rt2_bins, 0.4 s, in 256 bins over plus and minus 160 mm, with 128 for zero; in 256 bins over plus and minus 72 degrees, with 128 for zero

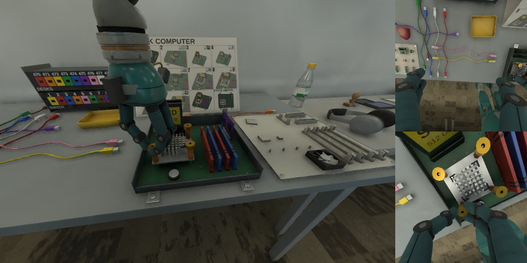R 410 50 71, 0 0 -100, -46 -89 0, 8, tips 0 -13 145, 12 12 146, -12 11 146. L 511 371 313, 0 1 -100, 0 -100 -1, 126, tips 0 75 145, 12 -74 147, -12 -74 147. Base. Head -8 33. Camera 196 -13 234, 83 -12 -54, -14 -99 0

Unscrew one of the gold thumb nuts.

0 129 127 128 129 128 92 225 128 114 133 128 139 131 128 138 131 128 128 128 128 128 128 0 128 128 128 128 128 128 128 128 128 128 128 128 128 128
